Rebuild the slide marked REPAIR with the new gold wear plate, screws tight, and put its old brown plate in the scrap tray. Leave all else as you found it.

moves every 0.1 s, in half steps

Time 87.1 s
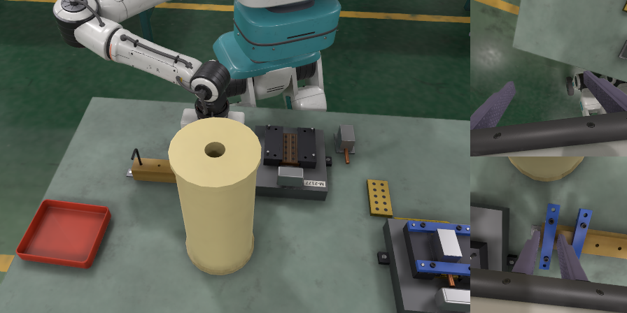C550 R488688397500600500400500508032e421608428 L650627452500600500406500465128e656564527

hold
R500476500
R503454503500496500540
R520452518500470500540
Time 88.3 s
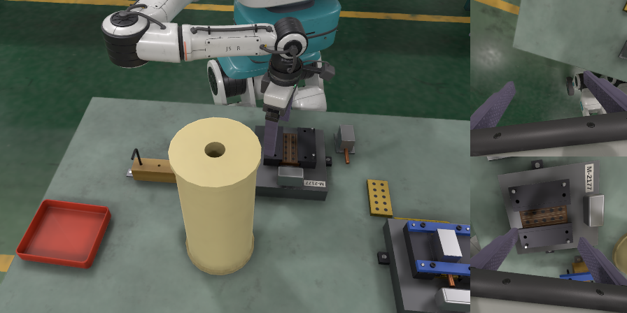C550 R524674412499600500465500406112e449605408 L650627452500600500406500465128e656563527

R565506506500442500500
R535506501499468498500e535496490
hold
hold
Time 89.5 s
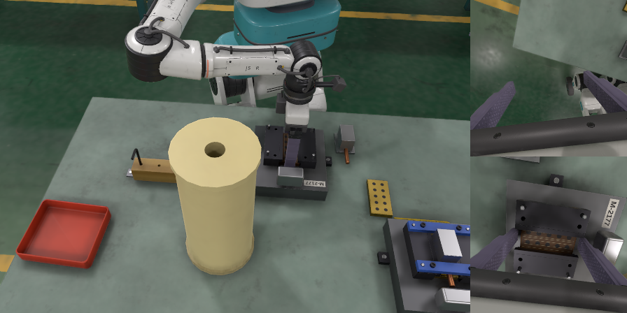C550 R533687413500600500492500400112e459611405 L650627452500600500406500465128e656564527

R500502500
R500500500500500500460
R500500500500500500460
R500500500500500500460
hold
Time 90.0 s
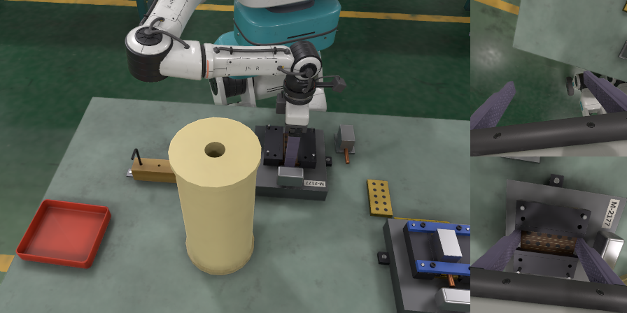C550 R533687413500600500492500400099e459611405 L650627452500600500406500465128e656564527

R500500500500500500490
R500500500500500500490
R500500500500500500490
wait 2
R500496500
R500494500
R500490500
R501488502
R501492513
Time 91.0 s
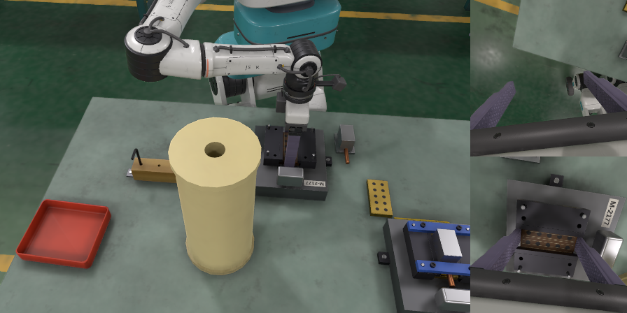C550 R533686413500600500492500400100e459611405 L650627452500600500406500465128e656564527

R503494529
R505494554
R508494577
R508496588e534500493
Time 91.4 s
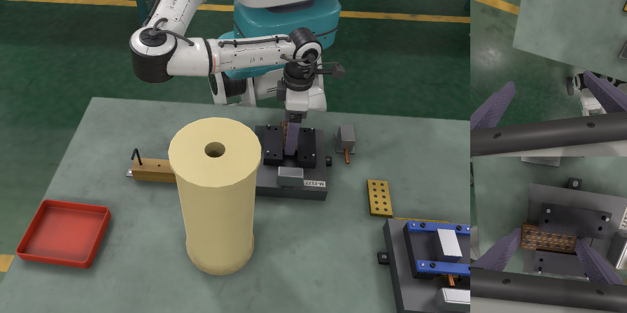C550 R534685425500600500492500400100e462611405 L650627452500600500406500465128e656563527

R507498586
R505496569
R503494550
R503484529
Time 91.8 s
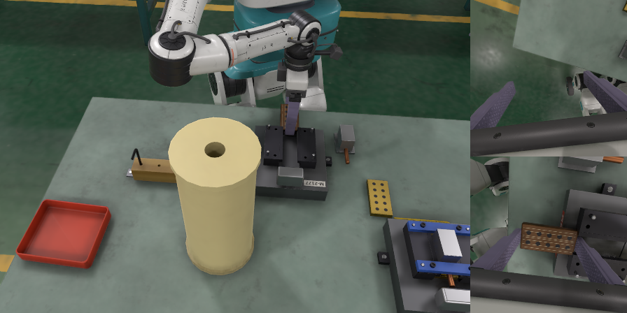C550 R535685440500600500492500400100e470612403 L650627452500600500406500465128e656564527

R502470514
R502458504
R498448496
R482440483500510500500
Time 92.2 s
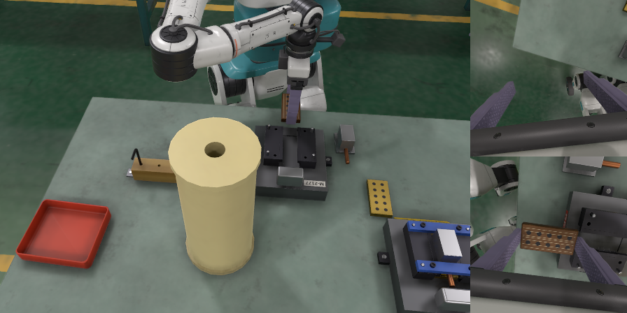C550 R535677442500600500492500400100e471608403 L650627452500600500406500465128e656564527

R464438469500522500500
R442450454500528500500
R426468442500530500500
R419482438500530500500
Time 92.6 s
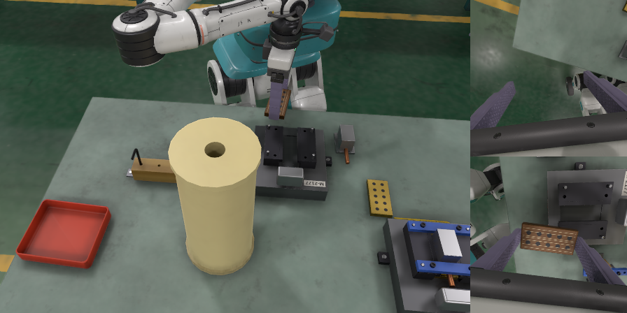C550 R523666432501600501472501404100e452603407 L650627452500600500406500465128e656564527

R416488437499532503500e392496548
R414494438499532503500e404494557
R415498440499530503500e412500560
R415500440500530500500e421504565
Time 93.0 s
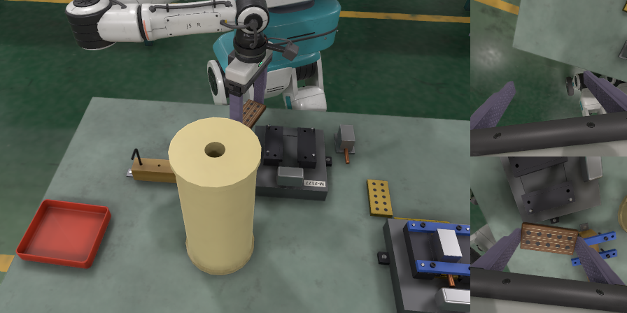C550 R504665418500600500450500413100e429603420 L650627452500600500406500465128e656564527

R415502440500530500500
R413504441499530503500
R411504441499532503500
R412504443498532501500
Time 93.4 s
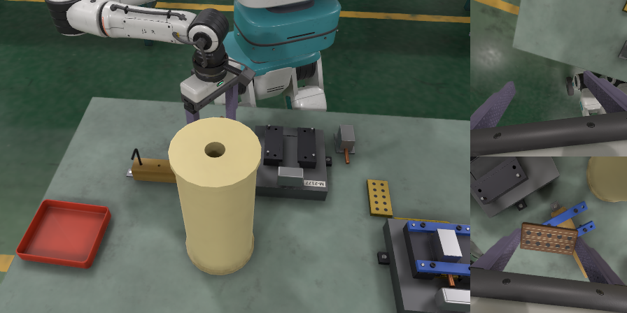C550 R485667405500600501431501428100e416604434 L650627452500600500406500465128e656564527

R413506445498530501500
R413508445498530501500
R412508443498532501500
R413508445501532502500
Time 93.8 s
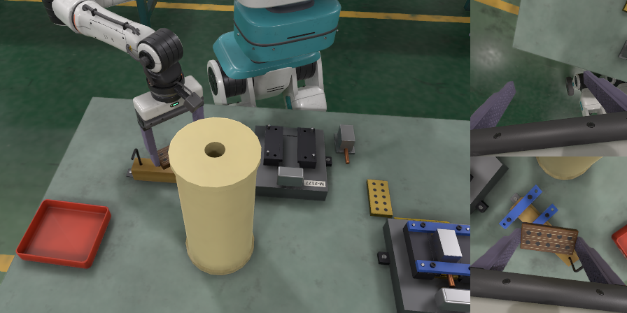C550 R465669392501600500415501447100e410605444 L650627452500600500406500465128e656564527

R411508446501530502500
R411508446498530501500
R412510448498530501500
R410512448499530503500
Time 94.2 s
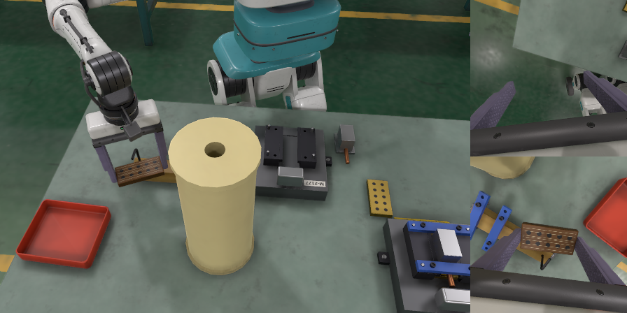C550 R447671382501600501406501465100e408605446 L650627452500600500406500465128e656564527

R410512448499532503500
R412512449498530501500
R412514449498530501500
R411518452498530501500
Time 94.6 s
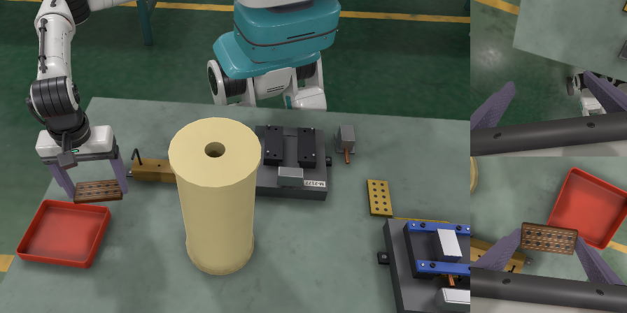C550 R424676369501600501400501492100e410606443 L650627452500600500406500465128e656564527

R415520455499530503500e519500466
R431524463499526503500e519502468
R452526472498520501500e517504473
R477516486
